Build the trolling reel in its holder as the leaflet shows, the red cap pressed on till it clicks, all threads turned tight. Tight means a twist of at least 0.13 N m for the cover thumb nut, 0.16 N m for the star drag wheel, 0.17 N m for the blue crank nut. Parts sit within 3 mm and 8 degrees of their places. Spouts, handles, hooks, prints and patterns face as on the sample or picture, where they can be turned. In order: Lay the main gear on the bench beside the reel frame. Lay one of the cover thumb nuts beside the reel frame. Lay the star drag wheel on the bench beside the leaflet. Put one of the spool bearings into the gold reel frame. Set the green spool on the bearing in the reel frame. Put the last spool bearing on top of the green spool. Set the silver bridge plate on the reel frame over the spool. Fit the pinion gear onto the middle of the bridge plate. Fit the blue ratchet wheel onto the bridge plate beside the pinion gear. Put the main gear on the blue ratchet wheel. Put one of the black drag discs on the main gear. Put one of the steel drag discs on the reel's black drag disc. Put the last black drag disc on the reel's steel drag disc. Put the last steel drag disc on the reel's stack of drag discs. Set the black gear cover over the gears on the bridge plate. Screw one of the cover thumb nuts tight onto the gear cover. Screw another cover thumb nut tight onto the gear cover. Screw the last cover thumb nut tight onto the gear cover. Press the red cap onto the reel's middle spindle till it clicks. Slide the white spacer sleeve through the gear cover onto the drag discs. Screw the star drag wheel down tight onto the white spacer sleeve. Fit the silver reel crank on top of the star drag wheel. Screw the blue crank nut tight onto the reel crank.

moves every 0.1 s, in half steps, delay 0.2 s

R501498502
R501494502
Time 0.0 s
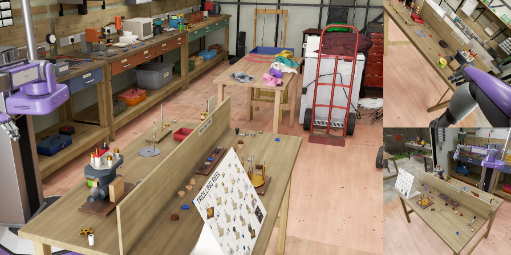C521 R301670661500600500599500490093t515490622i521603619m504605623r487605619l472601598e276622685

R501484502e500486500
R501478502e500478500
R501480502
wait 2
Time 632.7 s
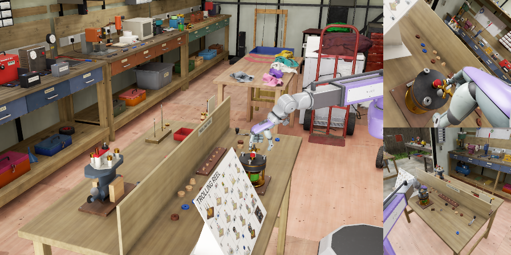C521 R574687668500600500400500504043t515502622i517584623m506536587r492531578l482532570e626635681

R504498498
R503498495i497498500
R503494495
R502492497i498497500
Ri499496500
Ri500496500
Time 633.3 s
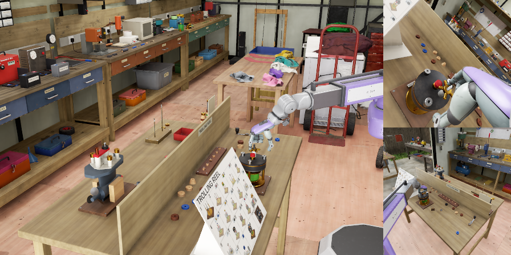C521 R574687667500600500400500504043t515502622i514585622m506536587r492531578l482532570e625635680

hold
Ri501496500
R503494502
R503482502i501496500
R504468500i501496501
R503462499i502495501
R502468501i500506500
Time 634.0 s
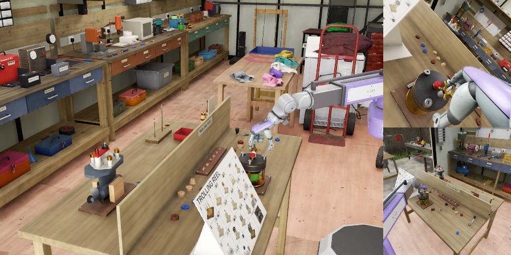C521 R574685667500600500400500504043t515502622i515584622m506536587r492531578l482532570e625634679

R501480503i500511499
R501490503i499511499
R502496501i500507499
hold
hold
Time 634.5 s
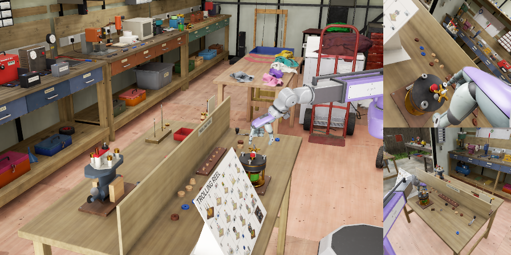C521 R574679667500600500400500504046t515502622i515590622m506536587r492531578l482532570e626629679

Ri500501500m500500501
Rt500497501i502503500m499506511
Rt500493501i505507499m498522527
Rt500490500i506509498m499552534
Rt501491500i506508498m501559525
Rm502546510
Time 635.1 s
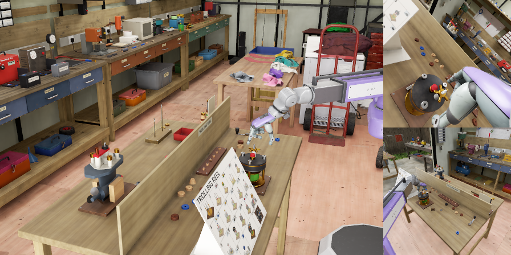C521 R574679666500600500400500504060t514498623i519597621m505548606r492531578l482532570e626629679

Rm502525500
hold
hold
R501504529500494500500t500503499i500497501m500495500
R500510558500488500500t500507499i500494502m500491500
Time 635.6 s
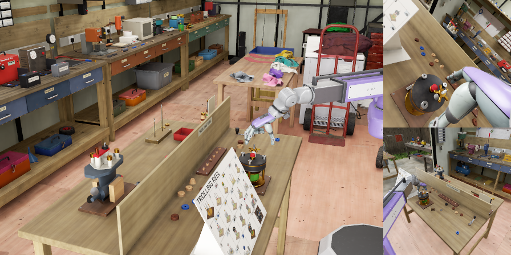C521 R574679666500600500400500504093t515490622i523603619m507605623r492531578l482532570e626629679

R499516592499482502500t500510500i500491503m500488501
R501518608499478502500t499511500i500490503m500488500
R502522618500476500500t499511500i500489502m500489500
R503524620500472500500t500511500i500489501m500489500
R503526620502470501500t500510500i500489501m500489500
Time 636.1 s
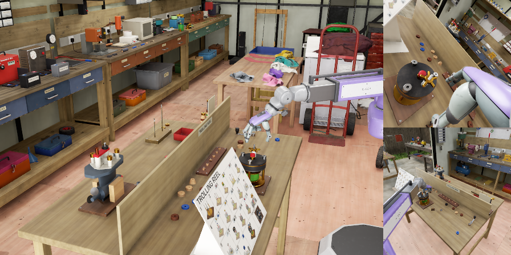C521 R574683684500600500400500491075t515501622i523593622m506591623r492531578l482532570e626631695

R506526620502468501500t500508500i500489500m500489500
R509528617500466500500t500507500i500489500m500489500
R511528618500464500500t500506500i500491500m500494500
R511528618500462500500t500506500i500496500m500495500
R511528618502462501500t500507500i500497500
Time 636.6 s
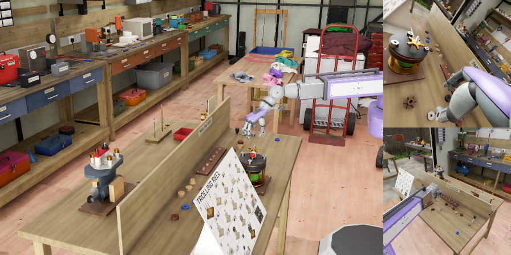C521 R575690713500600499406500465045t515515622i523576623m506574623r492531578l482532570e625637724

R509528617502460501500t500499500i500496500m500497500
R509526617502460501500t501509498i500491499m500493498r500499497l501500498
R508526619501460498500t500501500i500499500m500500499r499500500l500500501
R508528619501460498500m500501500
R506526620501460498500t499500501m500504501r500501501
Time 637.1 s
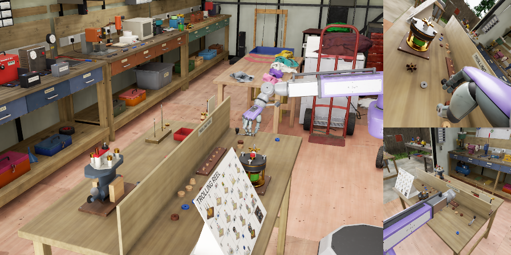C521 R577696739499600500421499439034t515520622i523569623m506569623r492531578l482532570e622643755

R504524619500460500500
R503524620500462500500t500502500
R504526619500464500500
R505526617503468499500
R505528617503472499500
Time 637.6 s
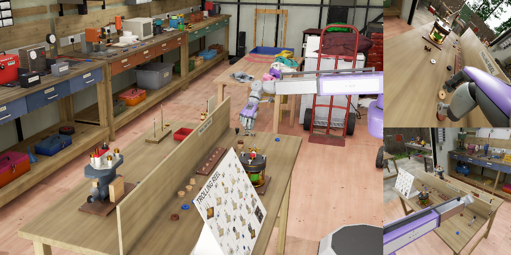C521 R578704772499600499448499414032t515524622i523570623m506571623r491532579l482532571e613650785

R504528614501476498500
R504528610500478500500
R503522593500482500500
R503516569503488499500
R503508539
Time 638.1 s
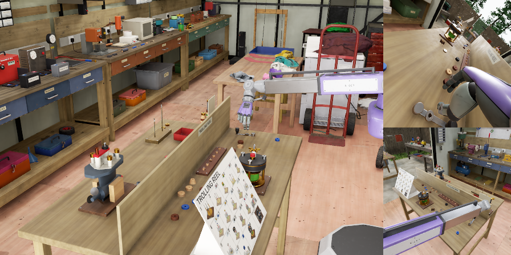C521 R579711800500600499469499405032t515524622i523570623m506571623r491532579l482532571e606656812

hold
R503498499500500500500
hold
hold
R504514498
R507530497
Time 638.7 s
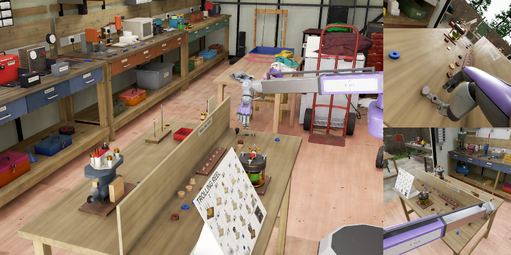C521 R579713807500600500473500404032t515524622i523570623m506571623r491532579l482532571e604658821

R508540495500498500500
R508538495
R505534496
R504528498
R503518499
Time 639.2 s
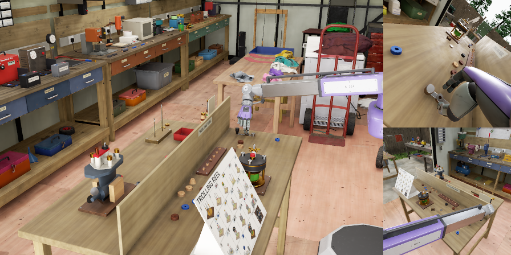C521 R580719806500600500473500404032t515524622i523570623m506571623r491532579l482532571e604665820

hold
hold
Rt500504500i500495500m500497500
Rt500507500i500492500m500493500
Rt500510500i500493500m500490500
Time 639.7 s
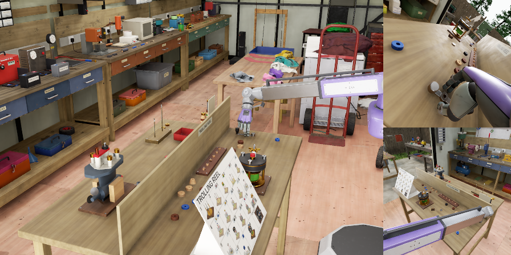C521 R580724806500600500473500404031t515524622i523570623m506571623r491532579l482532571e604668820

Rt500510500i500493499
Rt500505500i500495499m500495500
Rt500504498i500498499m500498499l501501500
Rt501512495i499495499m499494497r500499496l501500498
Rt502520492i499492498m499491496l502499496
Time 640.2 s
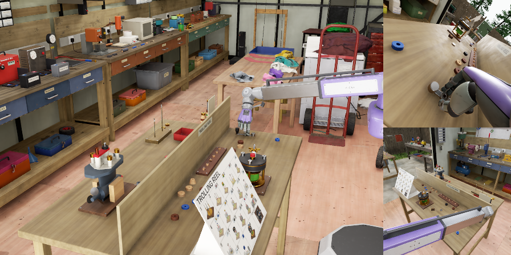C521 R580724806500600500473500404016t515531623i524562623m507562623r491532579l482532571e604668820

Rt503521492i498490498m499490496r500499496
Ri498489497m500489496r500499496l502499496
Rr500499496l502499496
Rt502520492r500499496l501499496
Rt501517493i499492498m499491496r500499496l501499496
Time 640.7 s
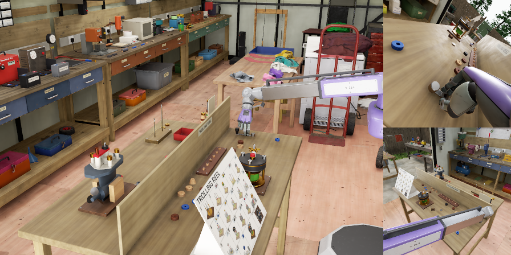C521 R580724806500600500473500404013t515533622i523561623m506562623r492531574l483531566e604668820

R502494501t501514495i499494499m499493497r500499496l501500497
R498476499502502501500r500499496l501500497
R493452496502506501500r500499496
R481426489500514500500r500499496l500501498
R471410483500520500500
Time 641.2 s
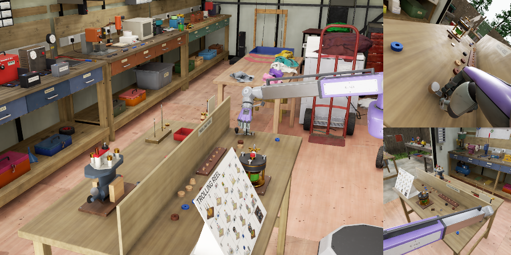C521 R580722806500600500473500404013t515533622i523561622m506562623r492529569l484530560e605667820

R462400470500526500500t501516494i499493498m500491496r500500496l500501499
R459400459500532500500t501518493i499492498m500490495l500501499
R458408445499536502500t501520492i499491498m500489495
R459416432499536502500r500500497
R463428417499538502500
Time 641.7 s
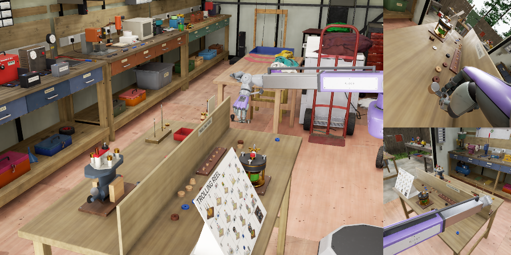C521 R571700799501600500453501412013t515533622i523561622m506562623r492529565l483531557e603648814

R466442405500538500500
R468460397500536500500
R472472390499536502500
R476484388499534502500
R479492387499534502500
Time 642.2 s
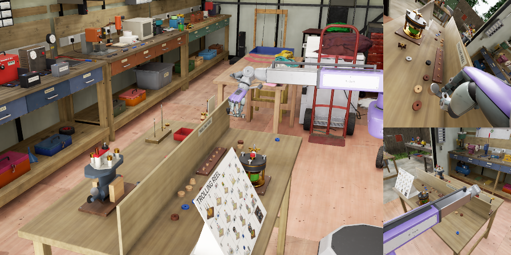C521 R562686777501600500428501431013t514533622i524559622m506562623r492528564l483531556e602635792

R481496387499532502500t504519492
R485496384499532502500
R490496384502532501500
R490496384502532501500
R492492384499530502500
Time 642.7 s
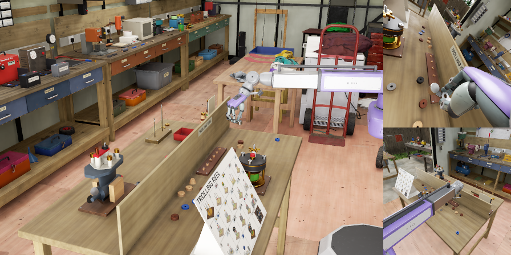C521 R556684748500600500411500454013t515533622i524559622m506562623r492528564l483531556e604633762

R494490385499530502500
R499488385499530502500
R503486385500530500500
R508484386500530500500
R509482387499530502500
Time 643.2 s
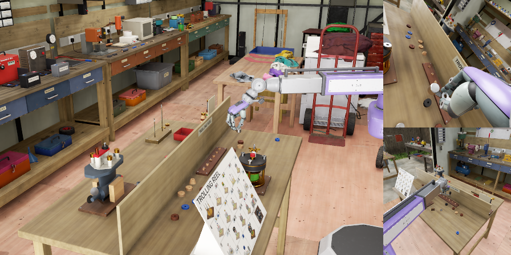C521 R554683720500600500402500479012t515533621i524559622m506562623r492528564l483531556e606632732

R514480387499530502500
R518478387497528501500
R523478388498528499500
R526478390500528500500
R535482395500528500500
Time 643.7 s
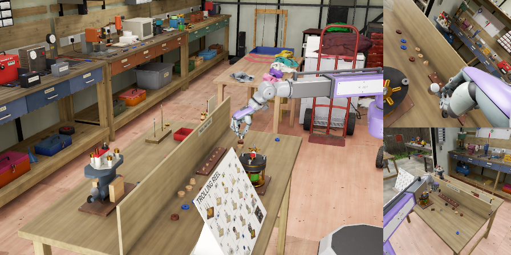C521 R557679691500600500400500504012t515533621i524559622m506562623r492528564l483531556e609629702

R545484401500526500500
R552492428498518499500
R548498459500510500500
R533500484
R514500497500502500500
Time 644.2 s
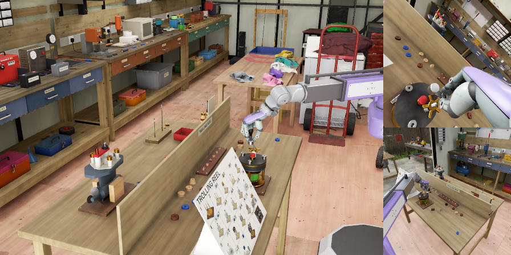C521 R567676668500600500403500524012t515533621i524559622m506562623r492528564l483531556e617626676

R503498502
Rt501513496i499496499m499491496
hold
R502498501498506499500
R502502501498518499500
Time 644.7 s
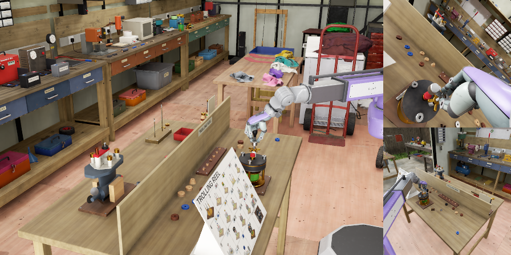C521 R569676667500600500403500525013t515533622i523560622m506562623r492528564l483531556e621626674

R500502500500520500500
R500500500500512500500
hold
hold
R502502501
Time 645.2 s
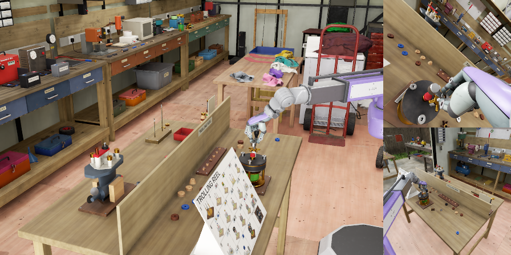C521 R569677667501600500406501535013t515532622i523560622m506561622r492528564l483531556e619627672

R502508501501498503500
R502512501
R503510502
R502506504
hold
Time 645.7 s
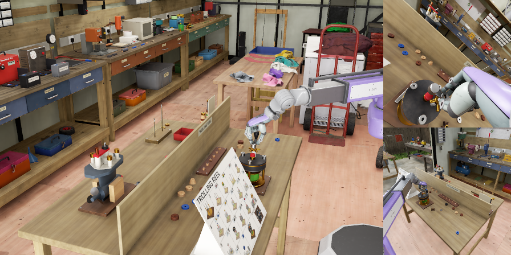C521 R569678667499600500406500534013t515532622i523560622m506561622r492528564l483531556e620628672

hold
hold
R502508501
R502518501
R502520501t500514495
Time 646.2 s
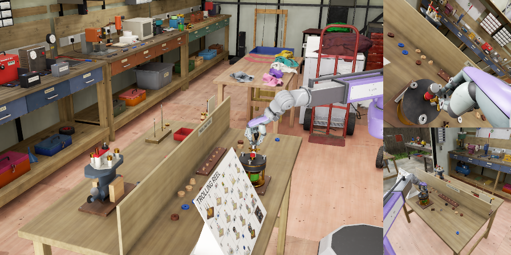C521 R569680667499600500406500534013t515532622i523560622m506561622r492528564l483531556e620629672

R502514501
hold
R502502501
hold
hold
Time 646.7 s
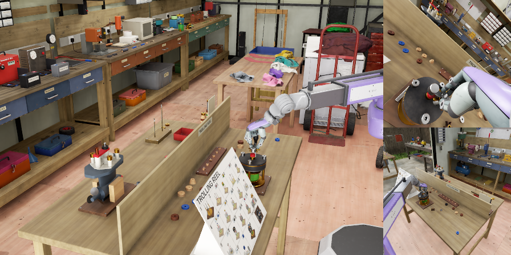C521 R569684667499600500406499534013t514532622i523560622m506562622r492528564l483531556e620632672

Rt500507498i500498500m500496499r500500499
Rt501500500i500501500m501500500r500500499
Rt500499500m500501500r499500500
Rr499500500
Rt500499499i500501500m499501499r500500499
Rt500499500m500501500r500500499
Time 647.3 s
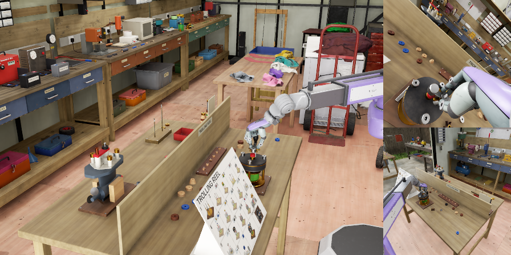C521 R569684667499600500406500534016t515531622i523561623m506563623r492528564l483531556e620632672

Rt500495500i500506501m500505500r500500501l500500501
Rt500494500i500511501m500508500r500501505l499501504
Rm500506500r500501506l500500506
Rm501503500r499503507l500500509
Rr499502509l500501507
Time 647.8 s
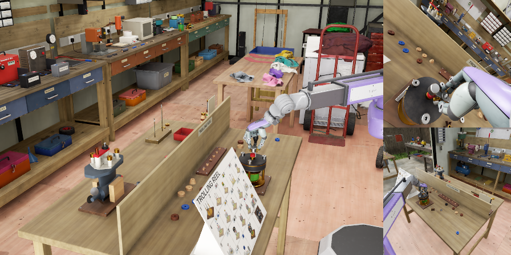C521 R569684667499600500406500534028t514526622i523569624m506569623r492529567l482532559e620633672

Rt501500500
hold
Rr500500502l500500504
Rl500500504
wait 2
R502472504
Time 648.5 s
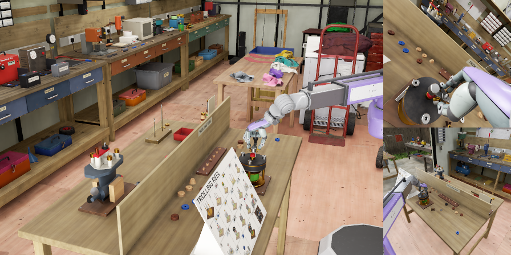C521 R569684667499600500406500534032t515524622i523572624m507571623r491531577l482532568e620633672

R506446510i501501499m500501500
R515432541500508500500t500498500i501504499m500503500
R526440574500518500500i500501499
R529462599500528500500
R531486609500536500500
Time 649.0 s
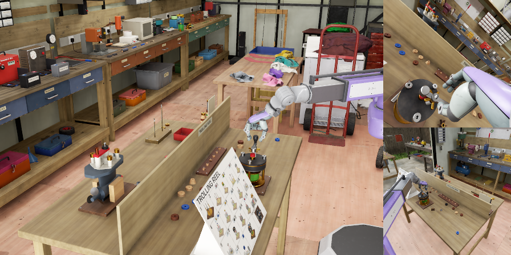C521 R571674672500600500407500537034t515524622i524574623m507572623r491531578l482532570e621626674

R528504610500540500500
R526516609501540498500
R523522607501540498500
R524526605501542498500
R525528606502542501500
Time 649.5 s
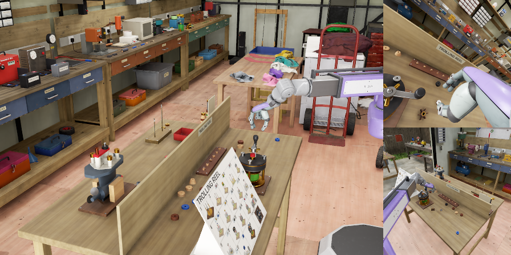C521 R577673695499600499421500561036t515522622i524573623m507573623r491531578l482532570e626623690

R529530608502542501500
R533528608502540501500
R539528607501540498500
R545526608501538498500
R549524609501538498500
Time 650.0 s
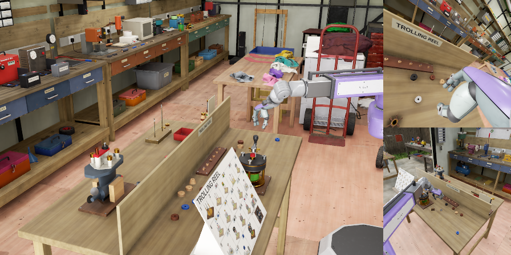C521 R584680723499600500449500586036t515522622i524573623m507573623r491531578l482532570e627629705

R556522605500534500500
R561522601502532501500
R564522599503528499500
R568524596501528498500
R568532594501526498500
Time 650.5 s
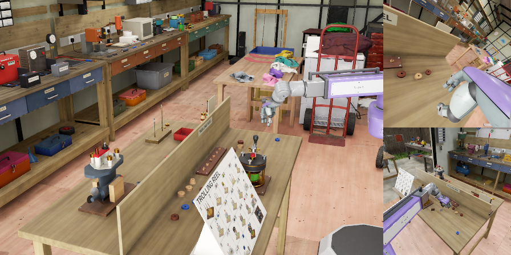C521 R597686749499600500476500597036t515522622i524573623m507573623r491531578l482532570e632634722

R567542591500528500500
R562554588502528501500
R557564585501528498500
R551572579501528498500
R544576571501528498500
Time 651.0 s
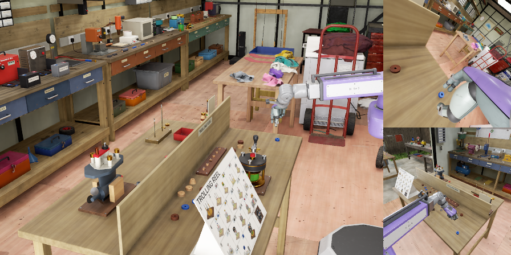C521 R613697771499600500499500600036t515522622i524573623m507573623r491531578l482532570e642641739

R534568555502522501500
R523552539502516501500
R513528522500510500500
hold
hold
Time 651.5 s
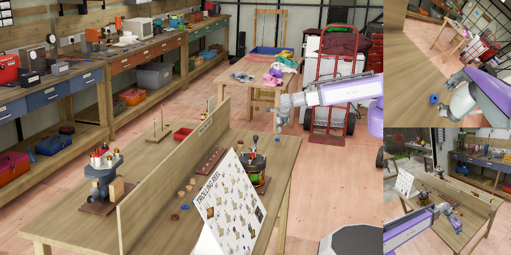C521 R621713785499600500518500598036t515522622i524573623m507573623r491531578l482532570e644655751

hold
hold
R498514499
R494532499501498498500
R493542500
R495540501
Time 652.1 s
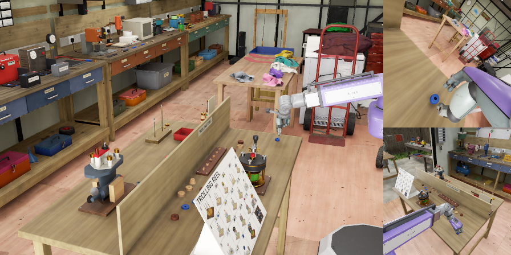C521 R622714786500600500519500598036t515522622i524573623m507573623r491531578l482532570e644657752

R497534501
R500528500
R500516500
R502506501
hold
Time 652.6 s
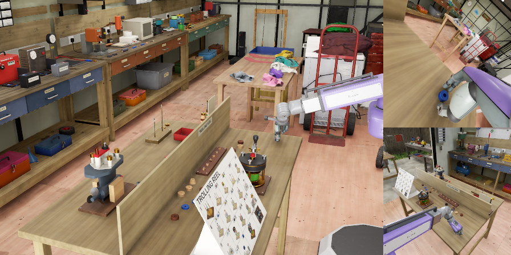C521 R620723785501600500518499598036t515522622i524573623m507573623r491531578l482532570e642665752

Rt500502500i500499500m500499500
Rt500505500i500496500m500495500
Rt500508500i500492500m500492500
Rt500510500i500490500m500490500
Rt500501500i500498500m500499500
Rt501508498i499496499m500496499r500500498l501500499
